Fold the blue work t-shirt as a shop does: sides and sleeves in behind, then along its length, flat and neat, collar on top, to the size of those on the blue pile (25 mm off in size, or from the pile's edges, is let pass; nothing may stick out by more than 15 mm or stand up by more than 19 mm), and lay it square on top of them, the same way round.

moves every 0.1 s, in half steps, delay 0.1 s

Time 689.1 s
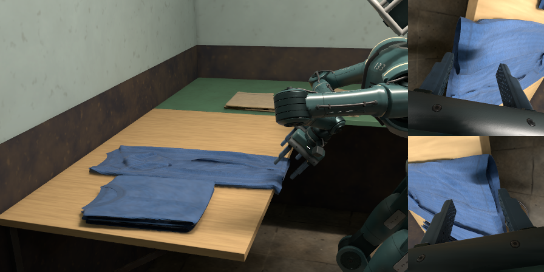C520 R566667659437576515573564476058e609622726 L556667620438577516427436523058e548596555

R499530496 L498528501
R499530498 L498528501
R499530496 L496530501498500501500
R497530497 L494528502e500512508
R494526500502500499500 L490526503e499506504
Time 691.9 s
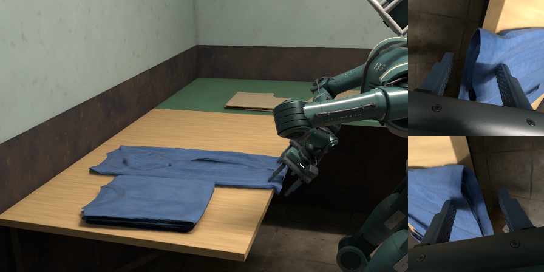C520 R563680658437576516573565477058e610627724 L552680621438577515427436524058e549603557

R512502497 L512502497
R508502500 L508502498
R504504499 L504504499
hold
hold
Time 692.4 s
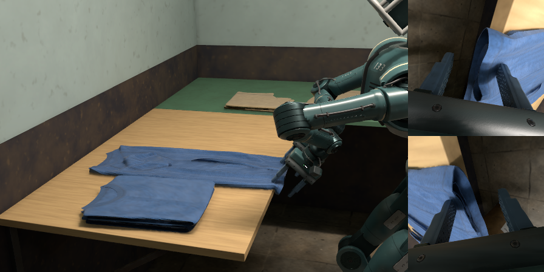C520 R566681657437576516573565477058e611629723 L554681621438577515427436524058e549605558

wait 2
R497498503 L499500502
R495496503498500499500 L497498503
R493496504 L493496504
R492498502 L490498503502500499500
R490502503 L490500503
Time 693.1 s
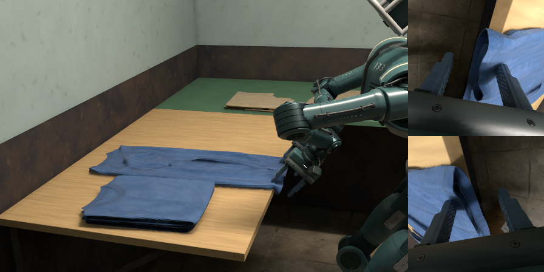C520 R564681658438577515573564476058e611628724 L554681621438577515427436524058e549604557

R490504503 L490502503
R494504502 L490502503
R496504501 L494504502
L496502499
hold
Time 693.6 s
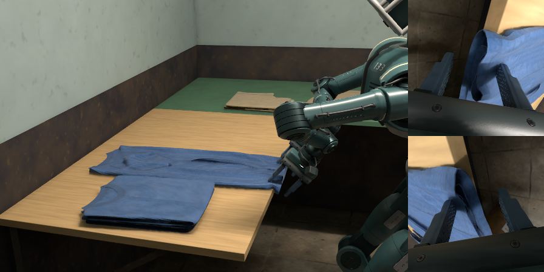C520 R563681658438577515573564476058e611628724 L552681622438577516427436523058e549604557

R500500500
L500502500
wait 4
L498502501
hold
hold
L500502500
hold
hold
hold
R500502500
hold
R500504500 L500504500
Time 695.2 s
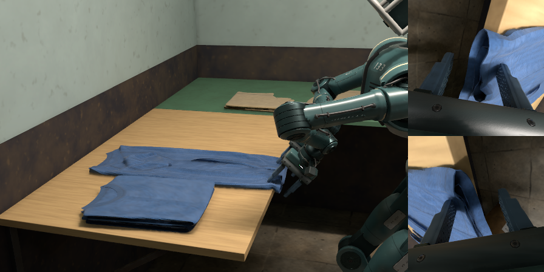C520 R563682658438577515573564476058e611628724 L551681622438577516427436523058e549604557

hold
hold
R498504501
hold
R500502500
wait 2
L500504500
hold
R500504500
hold
R504502499 L504504499
R506502498 L508504498
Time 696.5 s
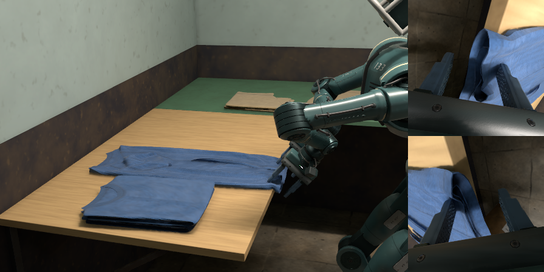C520 R563682658437576515573564476059e611628724 L551682622437576516427435523059e549604557

R510504497 L512504497
R514504496 L514504496
R515502496 L514504496
R513502494 L514504496
R511504495 L514504496
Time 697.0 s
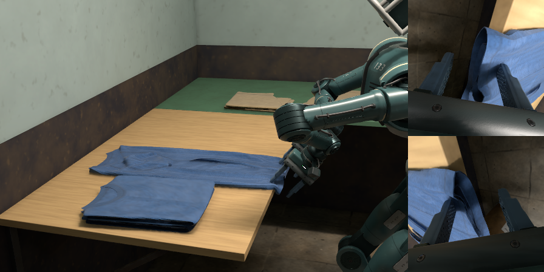C520 R565682658437576515573564476059e611629724 L554682621437576516427435523059e549605557

R510502497 L512504497
hold
R502504499
L502504499
hold
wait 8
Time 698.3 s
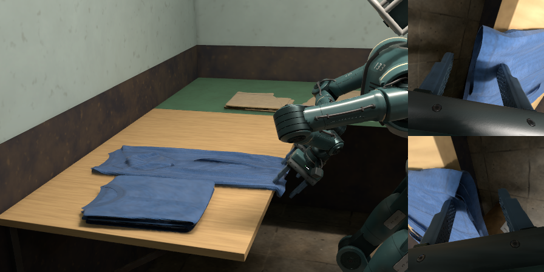C520 R567682657437576515573564476059e612630724 L555682621437576516427435523059e549606557

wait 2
R504504499 L504504499
R506504498 L508504498498500499500
R508502498 L512504499
R510502497501500498500 L512502499
R506500498 L510498499499502498500
R502496499499500498500 L508496498
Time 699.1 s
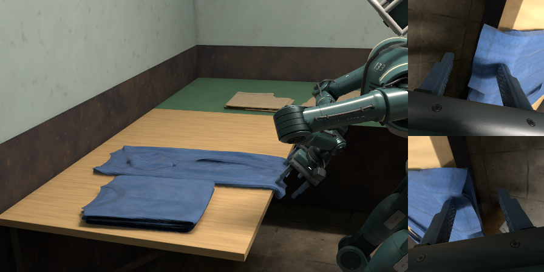C520 R568682657438577516573564477058e612630723 L558682620438577516427436524058e549607558

R500492500 L506494498
R500494500 L504494499
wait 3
R500500500
hold
R500500500500500500494 L500500500500500500494
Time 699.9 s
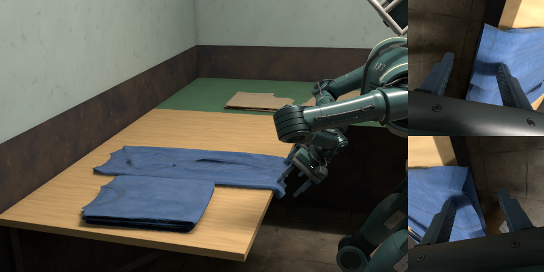C520 R568681657438577515574563476058e611630723 L559681620438577516427436524058e549606558

R498498501 L498498501
R496496501500500500492 L496496501500500500493
R494494502 L495496503
R494494502500500500494 L495496503500500500493
R494496502 L494494502
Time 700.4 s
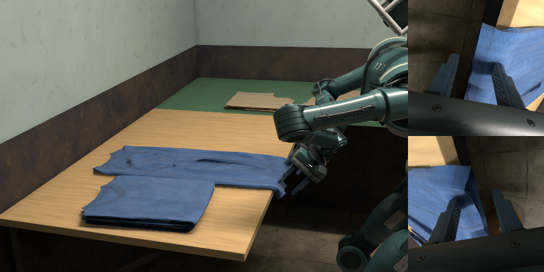C520 R568680657438577515574563476041e611629724 L558680620438577516427436524041e549606558

R494496502500500500493 L494494500500500500494
R494496502 L494496502
R494496502500500500494 L494496502500500500493
R495494503 L494496502
R495494503500500500493 L494496502500500500494
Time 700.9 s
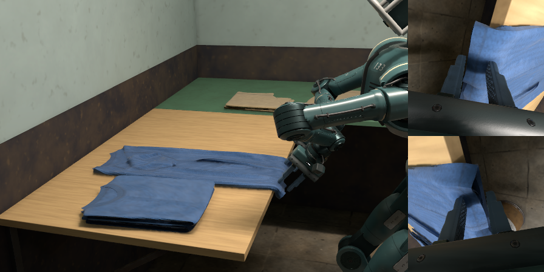C520 R566679657439577515574563476026e611628724 L556679621438577516427436524026e549604557

R494496502 L495494503
R494496502500500500490 L495494503500500500493
R494494502500500500490 L494496502
R494494502500500500497 L494496500500500500495
R494496502 L494494502
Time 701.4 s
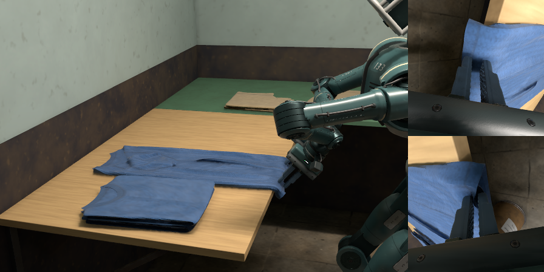C520 R565677658439577515574563476005e611627724 L555677621438577516427436524008e549603557

R494496502500500500495 L494494502500500500494
hold
R498498501 L498498501
hold
hold
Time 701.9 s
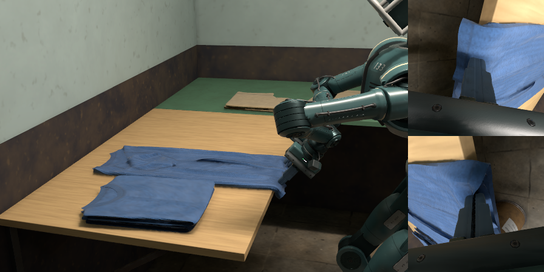C520 R564677658439577515574563476002e610627725 L554676621438577516427436524000e549602556

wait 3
R504502499501500502510 L504502499500500500510
R510504497501500504525 L510506497501498502529
R515506496502500506500 L515508496501498504500
R517506495502500508520 L517508493502500506528
R517506495503500510500 L517506493501500510500
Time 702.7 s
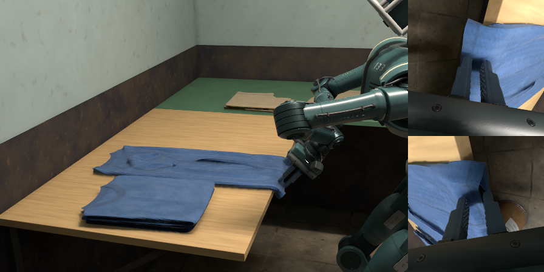C520 R566677658436575516572566477030e611629724 L556677621436576516428435523022e549605558

R517506495503500512511 L515506496501500512519
R517506495504500514500 L514506496504500514500e504518524
R517506495504500514509 L514506496504500514509e504518524
R515504496504500514500 L514504496504500515500e504520524
R514502496504500514508 L510502497504500515509
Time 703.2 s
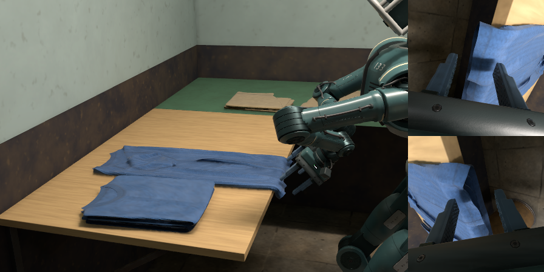C520 R570679657428568518564574479054e612632722 L560679620429568517435427522053e550609562

R510502497504500515500 L508502498504500515500
R508502498504500515505e497508490 L504502499502500516504
R504504499504500515500 L502502499502500514500
R501502502504500515500 L501502502504500514500
R501502502504500514500 L500502500504500515500
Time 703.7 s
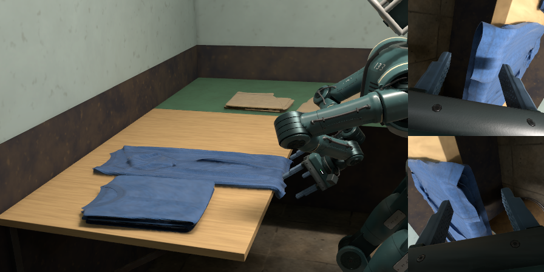C520 R573680656419555520552584482067e613636720 L561679619419556520447417519066e552615568

R500502500504500514500 L500502500504500515500
R500502500504500515500 L500500500504500515500
R500502500504500515500e511518495 L501502504504500514503e510532497
R500502500504500515500 L505504509505502511500e525574448
R500500500504500515503e517518495 L500502500504500514500e542600408
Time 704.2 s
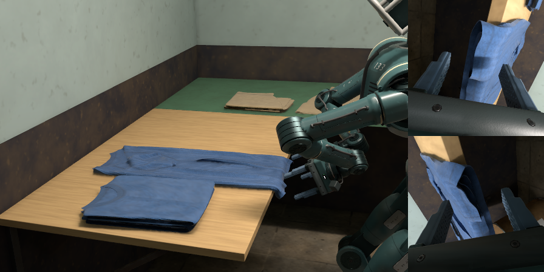C520 R573680656413544522541590485067e614639718 L561680620413544522458411515069e554620570

R500500500504500515500 L495500489501498518500e541576429
R501502502502500514500e518518497 L496500493501500518500e525540470
R499502502502500514500 L498500501502500516500e516526490
R499500502504500515500e518518497 L500500500504500515500e516524491
R500498500504500515500 L500498500504500514500e518522489
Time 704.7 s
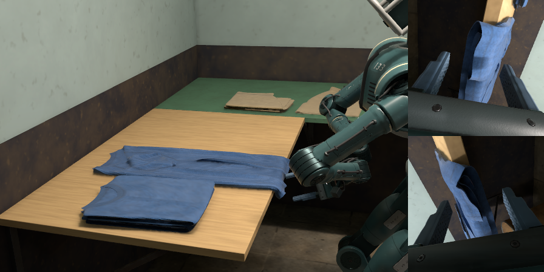C520 R573680656408531523528595487070e618643717 L561680620408531522471405513069e562637557

R502500499503500512500e520516497 L500500500503502512500e516520490
R500500500503500510500 L498500501503500512500
R500500500502500508500e516512498 L500500500503500510500e511514495
R498500501502500506500 L500500500502500506500e512512491
R500502500501500504500 L500500500501500504500e510510489
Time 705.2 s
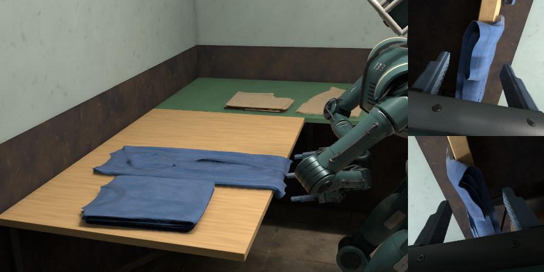C520 R573680656405519524517598490070e623647716 L561680620405519523482402510069e566642554

R500500500 Le505506495
L500500500
hold
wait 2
R498500501e506502500 L498500501
R496500501e513506503 L496502501e508506490
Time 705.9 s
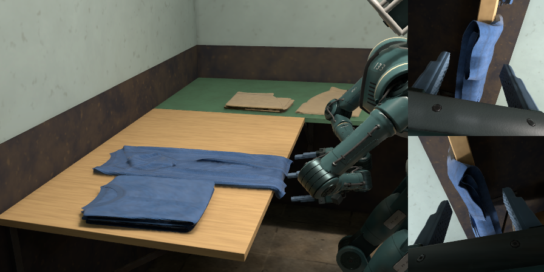C520 R573680656404518524516598491070e623647716 L561680620404518523484402509069e567643554

R494500502e515506502 L494504502e510510485
R492502502e511506501 L494504502501502502500e508508485
R490500501501500502500e504502501 L492502502e507506488
R488500503 L488504501e507504486
R488500503 L488502503e507504488
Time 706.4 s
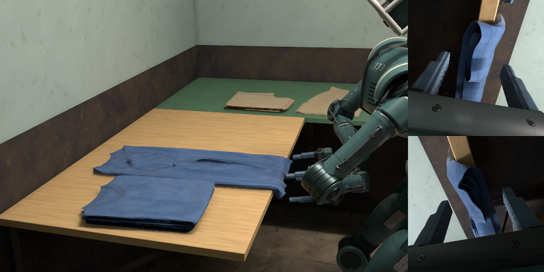C520 R570680657404517524515598491070e625648716 L559680620404517524485402509069e569645550

R488500503 L488502503e507504488
R488500501 L488502503e505504488
R488500503 L488500501e505504488
R488500503 L488500503e505504488
R488500503 L488500503e508504490
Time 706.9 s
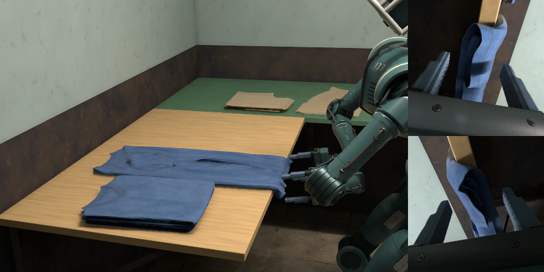C520 R567680658404517524515598491070e624647717 L556681621404517524485402509069e571646547

R488500503 L488500503e508504490
R488500503 L486500504e506504490
R488500503 L486500504e506504490
R488500503 L488500503e506504490
R488500503 L488500503e502502493
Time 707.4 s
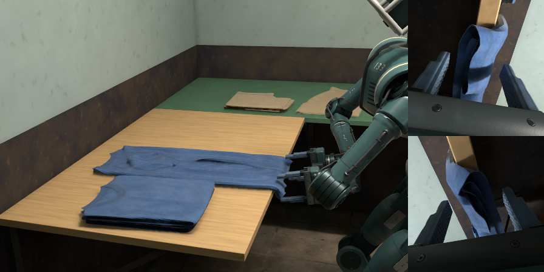C520 R564680658404517524515598491070e623646717 L552681622404517524485402509069e572647545

R488500503 L488500503498500501500
R488500503 L488500503
R488498503 L488498503
R488498503 L486498504
R488498503 L488498501
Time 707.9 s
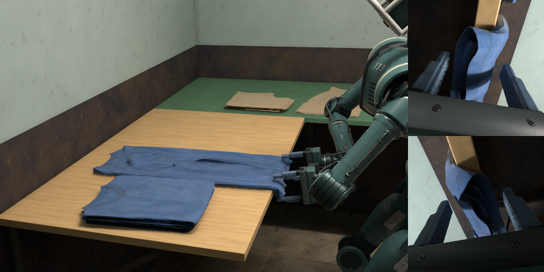C520 R561680659404517524515598491070e622646718 L549680623404517524485402510069e572647544

R490496503 L490496501
R494492502500500500494 L492494502500500500496
R500492500 L498492501
R504492499500500500494 L504490499500500500494
R508494498 L508492498
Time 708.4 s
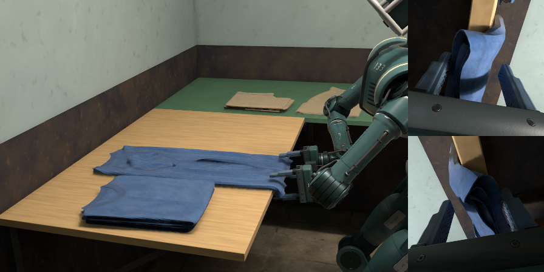C520 R559679660404517524515598491064e622645718 L547679623404517524485402510065e571646544

R512496497500500500495 L510496497500500500495
R514498496 L512498497
R512498497500500500495 L512496497500500500494
R512498497 L512496497
R512496497500500500495 L512496497500500500495
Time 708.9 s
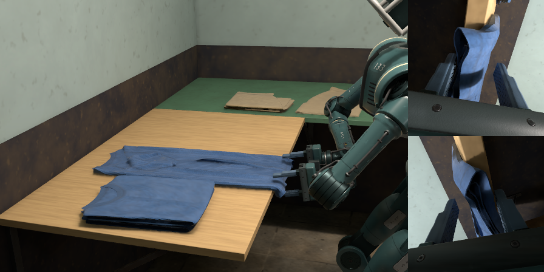C520 R562678659404517524515598491049e623646718 L550678622404517524485402510049e572646544

R512494497 L512494499
R510494497500500500494 L512494499500500500494e509506495
R510494497 L512494497e514508490
R508492498500500500492 L509492495500500500492e513508488
R506492498 L506490498e512508491
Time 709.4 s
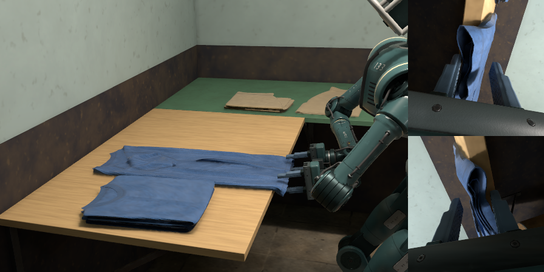C520 R565676658404517524515598491038e624646718 L553676622404517524485402510038e573647542

R504492499500500500497 L504490501500500500497e511508493
R498494501 L498494501
R492496502 L492496502
R488498501 L488498503
R490498501 L490500503
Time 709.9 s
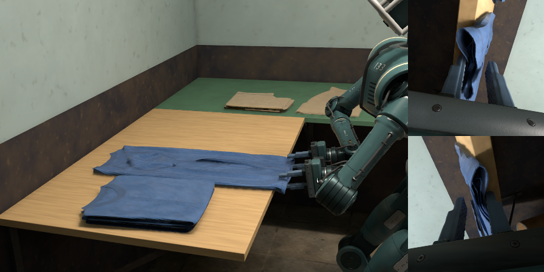C520 R565674658404517524516598491027e623645718 L553674622404517524485402509027e575649541

R492500502 L492500502
hold
R498500501 L498500501
hold
hold
hold
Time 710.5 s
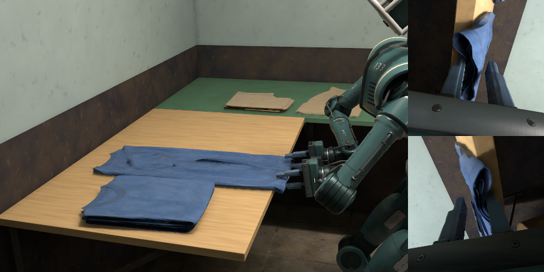C520 R563674658404517524516598491027e623645719 L551674622404517524485402509027e575648541

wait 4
R500502500500500500493 L500502500500500500493
R500504500500500500486 L500504500500500500486
R500506500 L500506500
R502506499500500500494 L502506499500500500493
R502506499 L502506499
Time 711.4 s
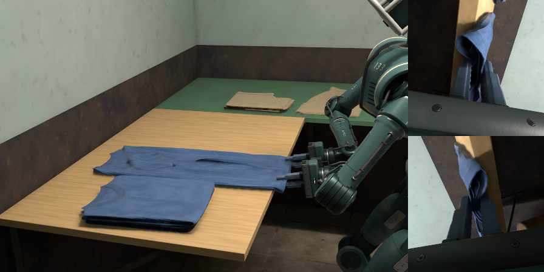C520 R563675658404517524516598491009e623645718 L551675622404517524485402510009e575648541

R502506499500500500495 L500506500
R500504500 L500504500
hold
L500502500
hold
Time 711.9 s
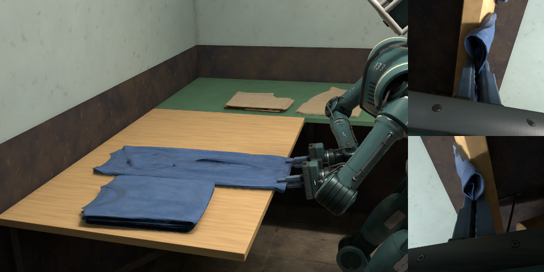C520 R564676658404517524516598491004e623646718 L552676622404517524485402509006e575649541

L500500500
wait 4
R500502500
hold
hold
hold
R502498499499500498500e494494502 L502500499499500498500
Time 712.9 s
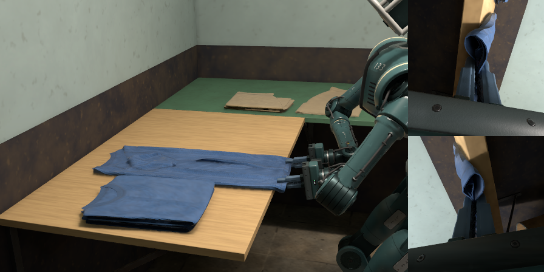C520 R564676658404517524515598491004e623646718 L552676622404517524485402509006e575649541

R504496499498500494500e495494503 L504498499498500494500
R506496498498500492500e497496505 L506496498497500490500
R510496497497500488500 L508496498499500488500
R512494497496500486500 L512496497498500486500
R512496497495500483500 L514496496496500485500
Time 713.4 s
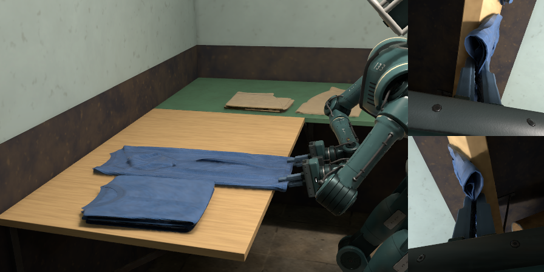C520 R565675658406525523523597489004e623645719 L553675622406525524477403511006e575649540

R514498496497500480500 L514498496495500481500
R515498496496500478500 L515498496494500479500
R517498495494500477500 L517498495494500477500
R517498495494500477500 L517498495494500477500
R517498495494500477500 L517500495496500476500e494494502
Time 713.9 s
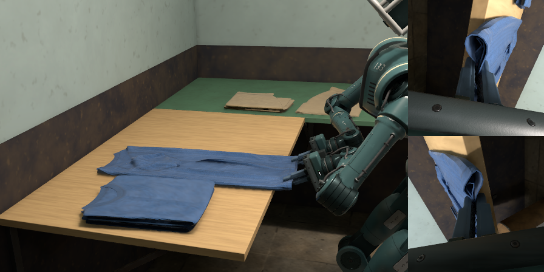C520 R569675657413543522541590485004e623644720 L557675620413543522460410516005e575648539

R515500496494500479500 L517500495496500476500
R517500495494500477500 L515498496494498479500
R517500493494500477500 L517500495494500479500
R517498493494500477500 L519500495494500477500
R517498495494500477500 L517498495494500477500
